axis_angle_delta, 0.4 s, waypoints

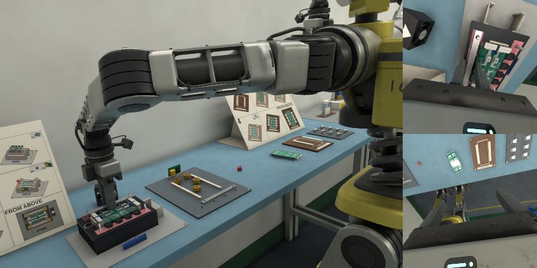R 298 -286 362, 0 0 -100, 0 -100 0, 110. L 449 456 63, 0 0 -100, -100 2 0, 21. Base. Camera -232 709 428, 73 -62 -28, -66 -75 -7

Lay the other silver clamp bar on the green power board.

left position: -0.5 -1.4 2.5; rotation: 0.04 0.03 -1.00 7.4
base: 0.0 0.0 0.0
